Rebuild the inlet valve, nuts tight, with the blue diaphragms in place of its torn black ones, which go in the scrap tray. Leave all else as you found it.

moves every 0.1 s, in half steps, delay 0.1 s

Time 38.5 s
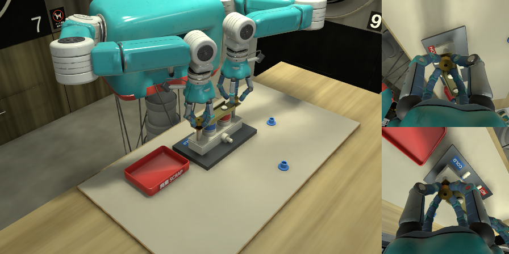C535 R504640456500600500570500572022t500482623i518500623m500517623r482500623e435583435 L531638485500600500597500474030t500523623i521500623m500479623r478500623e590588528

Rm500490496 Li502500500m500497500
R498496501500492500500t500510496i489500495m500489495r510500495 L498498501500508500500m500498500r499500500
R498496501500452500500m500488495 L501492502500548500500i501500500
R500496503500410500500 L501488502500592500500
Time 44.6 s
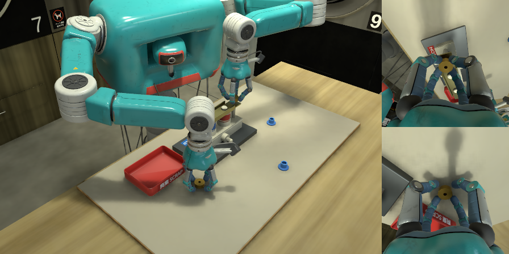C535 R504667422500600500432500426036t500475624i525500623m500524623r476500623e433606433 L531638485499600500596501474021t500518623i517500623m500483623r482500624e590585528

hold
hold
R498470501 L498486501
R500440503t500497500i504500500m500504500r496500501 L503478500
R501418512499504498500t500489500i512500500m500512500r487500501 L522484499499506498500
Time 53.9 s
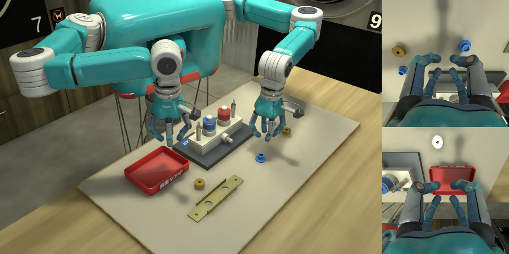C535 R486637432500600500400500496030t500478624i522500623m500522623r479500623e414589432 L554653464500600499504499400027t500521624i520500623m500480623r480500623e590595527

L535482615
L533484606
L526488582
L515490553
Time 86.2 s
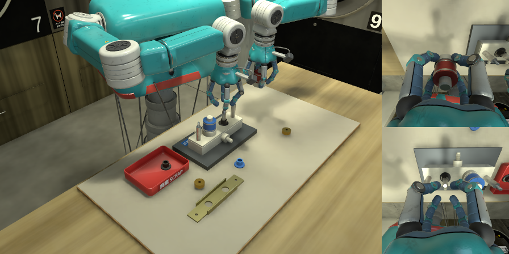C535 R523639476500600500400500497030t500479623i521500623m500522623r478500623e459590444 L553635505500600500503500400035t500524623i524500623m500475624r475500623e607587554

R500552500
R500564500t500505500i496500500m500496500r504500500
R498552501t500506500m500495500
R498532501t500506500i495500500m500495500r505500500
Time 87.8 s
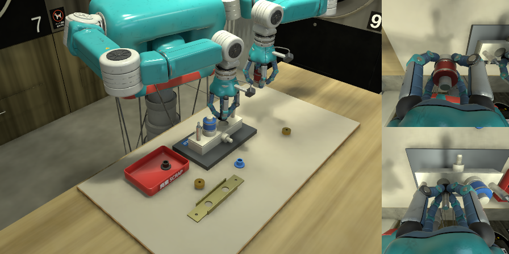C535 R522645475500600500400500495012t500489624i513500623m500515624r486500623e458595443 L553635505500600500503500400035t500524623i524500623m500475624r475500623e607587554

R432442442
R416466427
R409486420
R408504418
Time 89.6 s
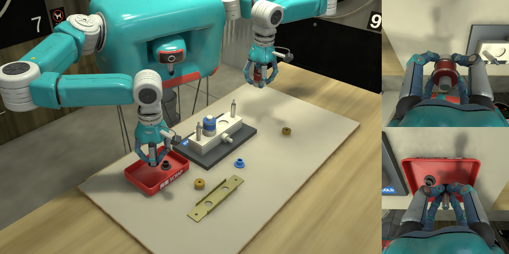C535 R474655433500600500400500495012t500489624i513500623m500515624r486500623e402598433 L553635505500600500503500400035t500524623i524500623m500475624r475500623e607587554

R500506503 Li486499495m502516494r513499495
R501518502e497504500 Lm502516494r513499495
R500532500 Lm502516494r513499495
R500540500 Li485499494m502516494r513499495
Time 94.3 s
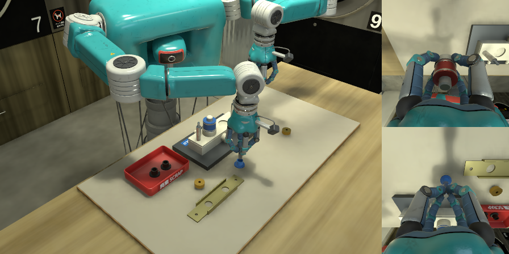C535 R533655443500600500400500495007t500491623i511500623m500512623r490500623e461600445 L553635505500600500503500400035t500524623i524500623m500475624r475500623e607587554

R497508500502500499500 Li485499494m502516494r513499495
R498512501 Li485499494m502516494r513499495
R498512501 Li485499494m502516494r513499495
R500508503 Li485499494m502516494r513499495
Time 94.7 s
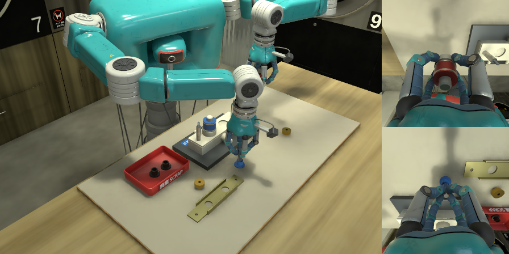C535 R533658442500600500400500495007t500491623i511500623m500512623r490500623e460601445 L553635505500600500503500400035t500524623i524500623m500475624r475500623e607587554

Li485499494m503516494r513499495
Li485499494m503516494r513499495
Li485499494m503516494r513499495
Rt500504498i492500496m500492496r508500496 Li485499494m503516494r513499495
Rt500502499i497500499m500497499r503500499 Li485499494m503516494r513499495
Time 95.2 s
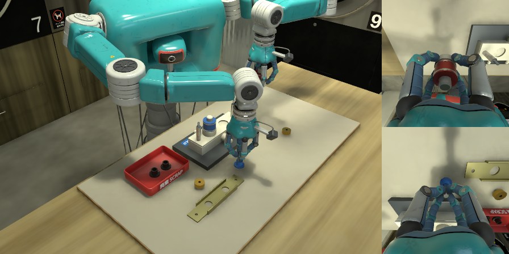C535 R533659443500600500400500495007t500491623i511500623m500512623r490500623e460602445 L553635505500600500503500400035t500524623i524500623m500475624r475500623e607587554

Rt500499500i501500500m500501500r499500500 Li485499494m503516494r513499495
Rt500498500i502500500m500502500r498500500 Li485499494m503516494r513499495
R500500500t500497500i503500500m500503500r497500500 Li485499494m503516494r513499495
R498508501t500496500i504500500m500504500r496500500 Li485499494m503516494r513499495
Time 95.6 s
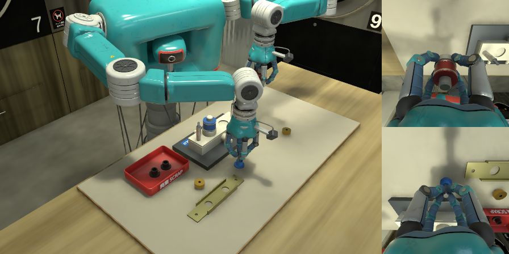C535 R533659443500600500400500495010t500489623i512500623m500513623r488500624e460602445 L553635505500600500503500400035t500524623i524500623m500475624r475500623e607587554

R496516501t500492500i507500500m500507500r492500500 Li485499494m503516494r513499495
R496522501t500493500m500505500 Li485499494m503516494r513499495
R498524501t500504500i495500500m500495500r506500500 Li485499494m503516494r513499495
R500518503t500505500i495500500m500495500r506500500 Li485499494m503516494r513499495
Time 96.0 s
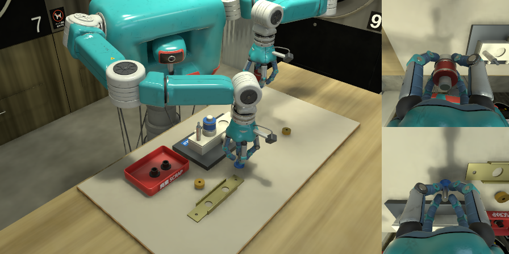C535 R532662442500600500400500495023t500482623i518500623m500519623r482500623e460604445 L553635505500600500503500400035t500524623i524500623m500475624r475500623e607587554

R500508500t500505500i494500500m500494500r507500499 Li485499494m503516494r513499495
R498502501t500501500i498500500m500494500r502500499 Li485499494m503516494r513499495
Rt500503498i495500497m500495497r506500497 Li485499494m503516494r513499495
Rt500507497i490500495m500491495r511500495 Li485499494m503516494r513499495
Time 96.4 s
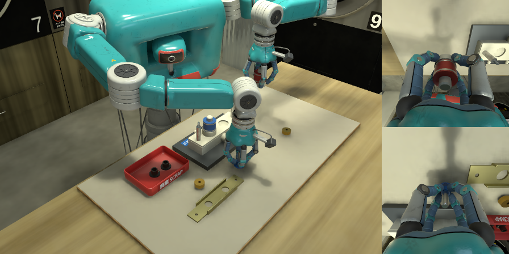C535 R532665442500600500400500495015t500486624i514500624m500514624r486500624e460605445 L553635505500600500503500400035t500524623i524500623m500475624r475500623e607587554

Rt500508496i489500494m500490494r512500494 Li485499494m503516494r513499495
Li485499494m503516494r513499495
Li485499494m503516494r513499495
Rt500505498i493500497m500494497r508500496 Li485499494m503516494r513499495
R498490501i492500497m500493497r509500496 Li485499494m503516494r513499495
R498476504t500506497i491500496m500492496r510500495 Li485499494m503516494r513499495
R494446519t500506497i491500496r509500496 Li485499494m503516494r513499495
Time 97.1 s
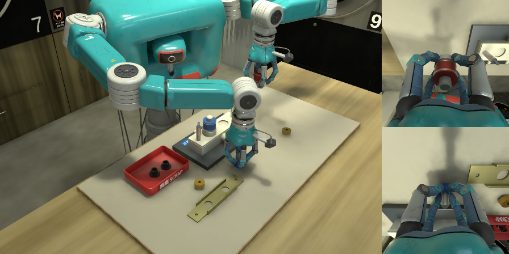C535 R532665443500600500400500495013t500487623i514500623m500514623r487500623e460605445 L553635505500600500503500400035t500524623i524500623m500475624r475500623e607587554

R489422540 Li485499494m503516494r513499495
R479420574 L500496503i485499494m503516494r513499495
R471434604498502501500 Li485499494m503516494r513499495
R465460620t500505497i492500496m500493496 Li485499494m503516494r513499495
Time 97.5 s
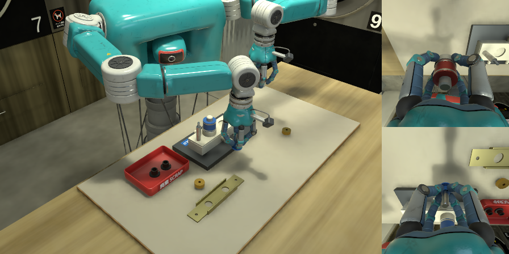C535 R530652451501600500400501495013t500487623i513500623m500514623r487500623e458598443 L553635505500600500503500400035t500524623i524500623m500475624r475500623e607587554

R467484616t500506497i491499495m500492496r510499495 Li484499494m503516494r513499495
R476506583501502502500t500505497i492499496m500493497r509499496 Li484499494m503516494r513499495
R486518549r508499496 Li485499494m503516494r513499495
R493516522t500505498i493499497 Li486499494m503516494r513499495
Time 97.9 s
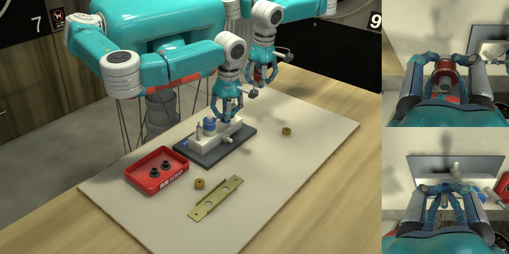C535 R524648474500600499400500496013t500487623i513500623m500514623r487500623e459596443 L553635505500600500503500400035t500524623i524500623m500475624r475500623e607587554

Ri493499497 Li486499494m503516494r513499495
Li485499494m503516494r513499495
Li485499494m503516494r513499495
Li485499494m503516494r513499495
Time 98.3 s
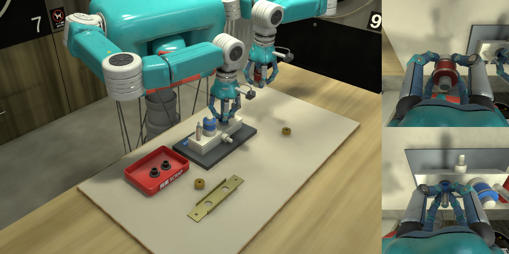C535 R523650476500600500400500496013t500487623i514500623m500514623r487500623e459598444 L553635505500600500503500400035t500524623i524500623m500475624r475500623e607587554

Li486499494m503516494r513499495
Li486499494m503516494r513499495
R500504503 Li485499494m503516494r513499495
R500512503 Li485499494m503516494r513499495
R500514503 Li485499494m503516494r513499495
R500510503 Li486499494m503516494r513499495
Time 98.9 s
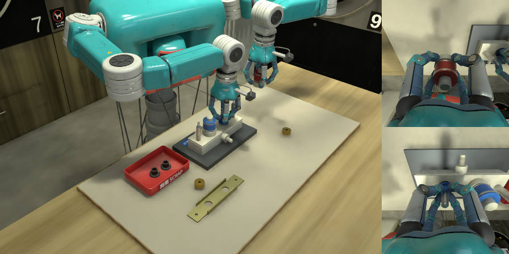C535 R524651476500600500400500496013t500487623i514500623m500514623r487500623e459599444 L553635505500600500503500400035t500524623i524500623m500475624r475500623e607587554

R500506503 Li486499494m503516494r513499495
R498500501 Li485499494m503516494r513499495
Li485499494m503516494r513499495
Li486499494m503516494r513499495
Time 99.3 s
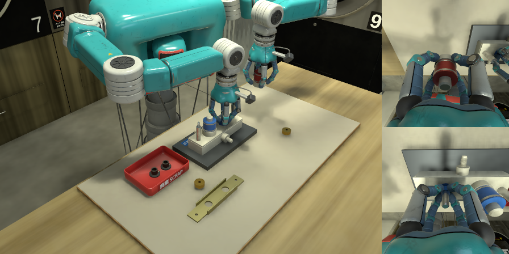C535 R524653476500600500400500496013t500487623i514500623m500514623r487500623e459600444 L553635505500600500503500400035t500524623i524500623m500475624r475500623e607587554

Rt500504498i494499497m500495498r506499498 Li486499494m503516494r513499495
Rt500501499i498500499m500498499r502500499 Li485499494m503516494r513499495
Rt500499500i501500500m500501500r499500500 Li485499494m503516494r513499495
Rt500498500i502500500m500502500r498500500 Li486499494m503516494r513499495
Rt500497500i503500500m500503500r497500500 Li486499494m503516494r513499495
R498484501t500496500i504500500m500504500r496500500 Li485499494m503516494r513499495
R500466503t500495500i505500500m500504500r495500500 Li485499494m503516494r513499495
R500442503 Li486499494m503516494r513499495
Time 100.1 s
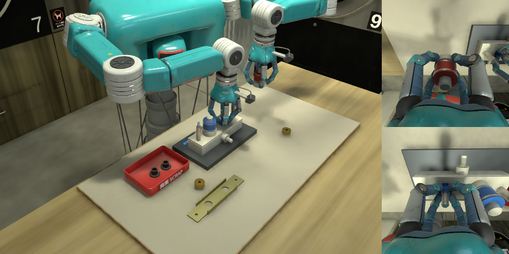C535 R523652476500600500400500496020t500483623i517500623m500517623r484500624e459599444 L553635505500600500503500400035t500524623i524500623m500475624r475500623e607587554

R500428500t500497500i503500500m500503500r496500500 Li486499494m503516494r513499495
R496438491t500490500i510500500m500511500r489500500 Li485499494m503516494r513499495
R494456477t500482500i518500500m500518500r482500500 L496496498i485499494m503516494r513499495
R493476451t500478500i522500500m500523500r478500500 L480494482i486499494m503516494r513499495
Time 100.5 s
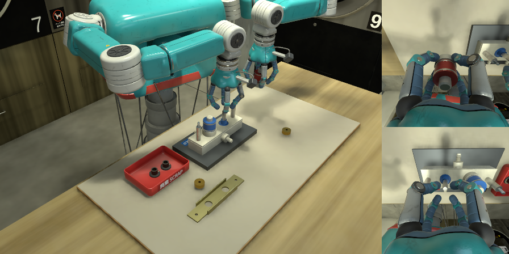C535 R523640476500600500400500497032t500477623i522500623m500522623r477500624e459592444 L553635505500600500503500400035t500524623i524500623m500475624r475500623e607587554

R491492425m500517500 L461492462i486499494m503516494r513499495
R487508409500498500500r490500499 L434492434i485499494m503516494r513499495
R485516403 L409494413i485499494m503516494r513499495
R485524403 L399500405i485499494m503516494r513499495
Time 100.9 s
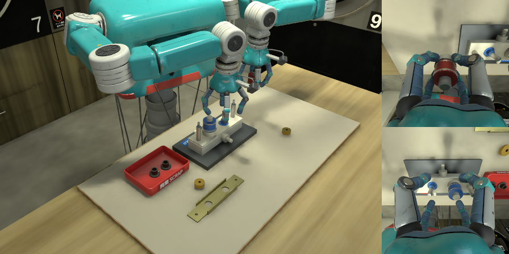C535 R522638461500600500400500496074t500456623i543500623m500543624r457500624e453591440 L545634497500600500503500400035t500524623i524500623m500475624r475500623e601587543

R485528403499500498500 L404506409i486499494m503516494r513499495
R487530406i501500500 L431516434i486499494m503516494r513499495
R487532406 L458522461i485499494m503516494r513499495
R489536408 L482516486i485499494m503516494r513499495
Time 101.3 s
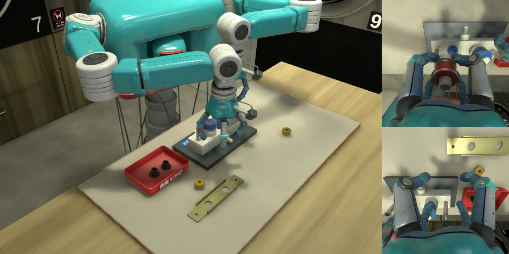C535 R518645440500600500400500495076t500455623i544500623m500545623r455500623e446595437 L525636479501600501503501400035t500524623i524500623m500475624r475500623e583588522

R490538409 L495504496i486499494m503516494r513499495
R489540415499498498500 Li486499494m503516494r513499495
R490538424 L500496503i485499494m503516494r513499495
R494530446 Li485499494m503516494r513499495
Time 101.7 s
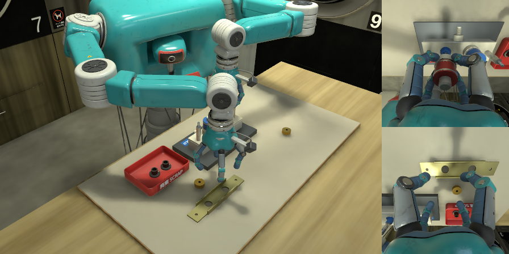C535 R515653420500600500400500495076t500455623i544500623m500545623r455500623e445599437 L523639477500600500503500400035t500524623i524500623m500475624r475500623e581589520

R496520471500500500500 Li486499494m503516494r513499495
R497510490 Li486499494m503516494r513499495
R498500497 Li485499494m503516494r513499495
Li485499494m503516494r513499495
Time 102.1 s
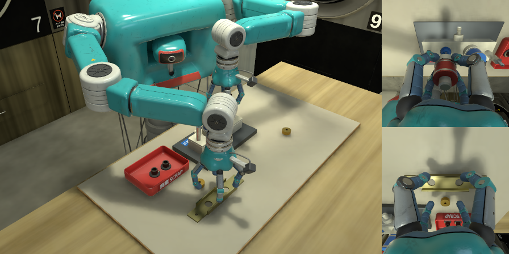C535 R514659412500600500400500494076t500455623i544500623m500545623r455500623e447602438 L523639477500600500503500400035t500524623i524500623m500475624r475500623e581589520

Li486499494m503516494r513499495
Li486499494m503516494r513499495
Li485499494m503516494r513499495
R500498503 L498500501t500488495i482499492m503519492r515499493
R501504502 L498512501t501485494i479499490m503522490r519499491
R503514500 L498528501i479499490m504523489r519499491
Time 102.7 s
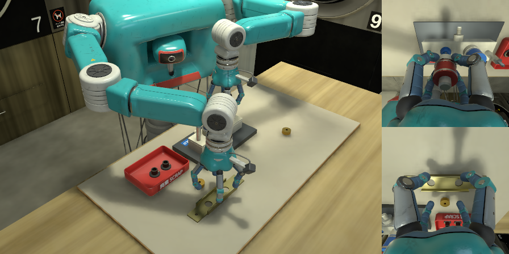C535 R514659412500600500400500494076t500455623i544500623m500545623r455500623e447602438 L523640477500600500503500400035t500524623i524500623m500475624r475500623e581589520

R503524500 L500546500i479499490m504523490r519499492
R501530502t500504500i496500500m500496500r504500500 L498556501i479499490m504522490r519499492
R501524502t500505500i495500500m500495500r505500500 L498544501i478499490m504522490r519499492
R500514503t500505500i495500500m500495500r505500500 L498524501i478499490m504522490r519499492
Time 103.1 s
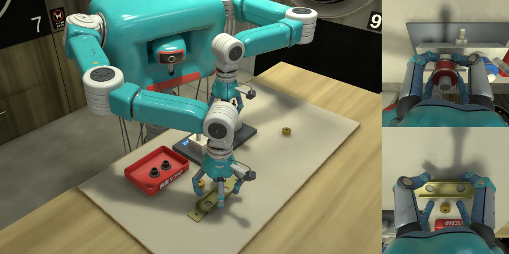C535 R515665412500600500400500494072t500457623i543500623m500543623r457500623e448604438 L523650477500600500503500400035t500524623i524500623m500476624r475500623e581595520

Rt500505500i495500500m500495500r505500500 L500508503i479499490m504522490r519499492
Rt500505500i495500500m500495500r505500500 Li479499490m504522490r519499492
R500496500t500505500i495500500m500495500r505500500 Li479499490m504522490r519499492
Rt500505500i495500500m500499500r501500500 Li479499490m504522490r519499492
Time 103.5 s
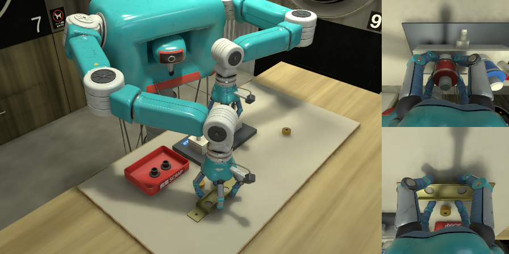C535 R515666412500600500400500494061t500463623i537500623m500538624r462500623e448605439 L523652477500600500503500400035t500524623i524500623m500476624r475500623e581597520

Rt500501500i494500500 Li479499490m504522490r519499491
Rt500503499i495500499m500493499r506500499 Li479499490m504522490r519499491
Rt500509497i488500496m500484496r515500496 Lt500489495i484499493m503517493r515499494
Rt500514496i481500494m500477493r522500494 L500498500498498501500t500496498i494500498m501506498r505500498
Rt500514496i480500493m500477493r522500494 Lt500501500i501500500m500499500r499500500
R500486503m500478493 Lt500502500i502500500m500498500r498500500
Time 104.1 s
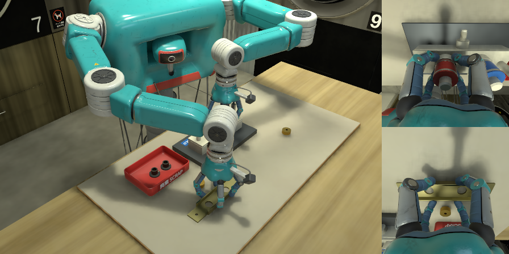C535 R515666412500600500400500494056t500467623i533500623m500536623r464500623e448605439 L523652476500600500504500400036t500525623i524500623m500475624r474500623e582597520

R499474506r520500494 L498494501t500503500i503500500m500497500r497500500
R500452524 L498476501t500504500i504500500m500496500r496500500
R500434549 L500454503t500507500i507500500m500493499r494500500
R501426580 L498432504t500505500m500495499r496500500
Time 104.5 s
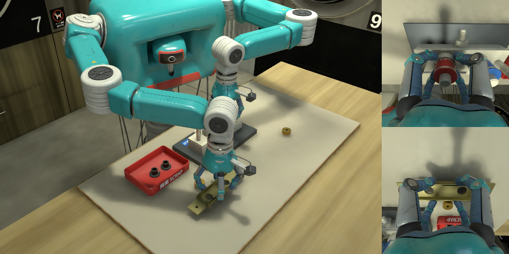C535 R515660415500600500400500494056t500467623i533500623m500536623r464500623e447603438 L523649476500600499504499400044t500529623i528500623m500471624r471500623e582596520

R501428602 L502422503500498500500t500496499i497500499m500504499r504500500
R502434614 L520438503500480500500t500493498i491500498m500509498r507500498
R502438616 L545466505500458500500t500497500i497500500m500503500r503500500
R504446620501502502500 L575488508500430500500t500498499i497500499m500503499r504500499
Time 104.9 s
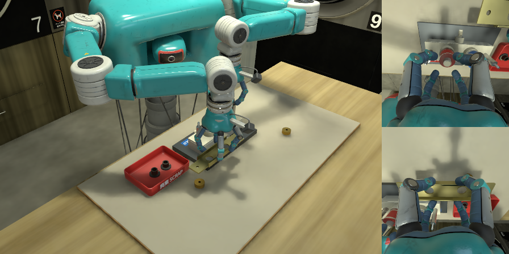C535 R516646436501600500400501495055t500467623i533500623m500536623r464500623e444596436 L526636477500600499514499401040t500527622i526500622m500473622r473500622e583588521

R504450620 L595502509500408500500t500493498i490500497m500510497r510500497
R503456618500502500500e516488508 L606512511500398500500t500499500i497500500m500502500r502500500e553498558
R501466609e536486516 L607520510500396500500t500495499i492500498m500508498r507500498e549502563
R502484579 L606530508500396500500t500503502i505500502m500495502r495500502
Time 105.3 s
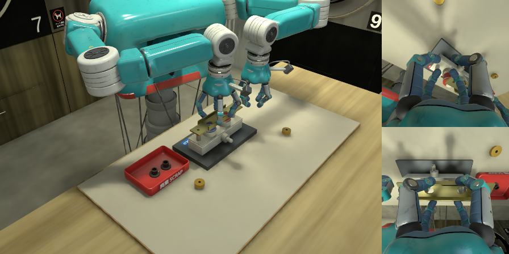C535 R517636461501600500400501496055t500467623i533500623m500536623r464500623e448591438 L547638478500600500573500432032t500524622i521500622m500478621r478500621e593587532

R502500545 L606544508500398500500
R501504519501500502500 L593558507500408500500r495500502
R499500506 L577568509500424500500
L548560505500454500500
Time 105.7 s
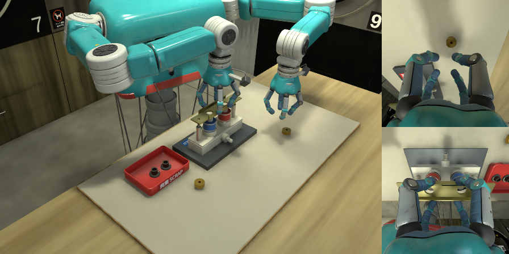C535 R518636470500600500400500496055t500467623i533500623m500536623r464500623e453591440 L568649479499600500600501496038t500526623i525500623m500474623r474500623e602591543

L521544502499478498500
Ri481501494m499479494r520501494 L503522500
Ri481501494m499479494r520501494
Ri481501494m499479494r520501494
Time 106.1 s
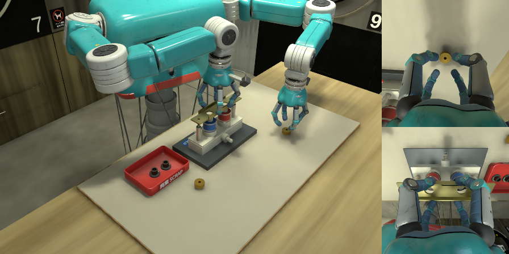C535 R518636470500600500400500496055t500467623i533500623m500536623r464500623e453591440 L573657480500600499599500512038t500526623i526500623m500474623r474500623e604596546

Ri481501494m499479494r520501494
Ri481501494m499479494r520501494
Ri481501494m499479494r520501494
R498498501i481501494m499479494r520501494 L500498503
R498510501i481501494m499479494r520501494 L500506503
R498520501i481501494m499479494r520501494 L500516503
R501522502i481501494m498479494r520501494 L498526501
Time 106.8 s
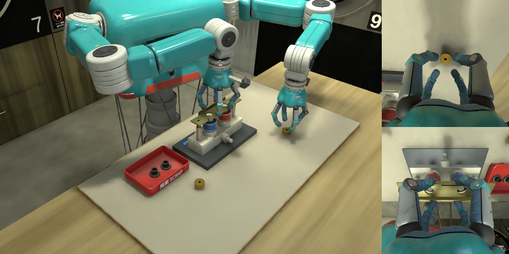C535 R518638470500600500400500496055t500467623i533500623m500536623r464500623e453591440 L573659480500600500599500512038t500526623i526500623m500474623r474500623e604597546

R501516502i481501494m498479494r520501494 L498530501t500495500i496500500m500504500r504500500
Ri481501494m498479494r520501494 L500524503i495500500r505500500
R498500501i481501494m498479494r520501494 L500514503t500494500i495500500m500505500r505500500
Ri481501494m498479493r520501494 L500506500t500495500i495500500m500505500r505500500
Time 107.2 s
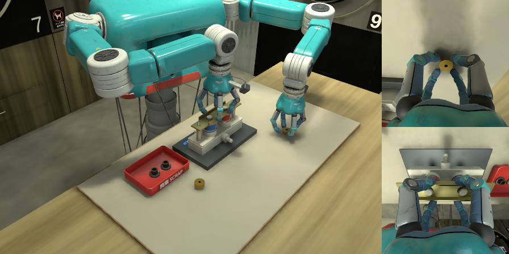C535 R518641470500600500400500496055t500467623i533500623m500536623r464500623e453594440 L573664480500600500599500512031t500522623i522500623m500477623r477500623e604600546

R498498501i481501494m498479493r520501494 L500500500500498500500t500495500i495500500m500505500r505500500
Ri481501494m498479494r520501494 Lt500500499i495500500m500505500r505500500
Ri481501494m498479494r520501494 L498496501t500501500i495500500m500501500r501500500
Ri481501494m498479494r520501494 Lt500494498i493500497m500507497r507500497
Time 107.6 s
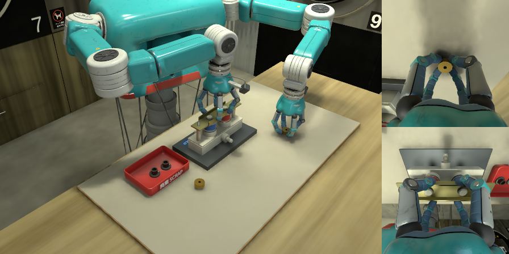C535 R518642470500600500400500496055t500467623i533500623m500536623r464500623e452594440 L573665480500600500599500513025t500519623i519500624m500481624r481500624e603601545

Ri481501494m498479494r520501494 Lt500488495i486500492m500514493r514500492
R498500501t500510497i485501496m498484496r516501496 L498496501
R498500501498498501500t500503499i495500499m499494499r505500499 L498490501t500491496i488500494m500512494r512500494
Rt500499500i501500500m500501500r499500500 L496480501t500492496i489500495m500511495r511500495
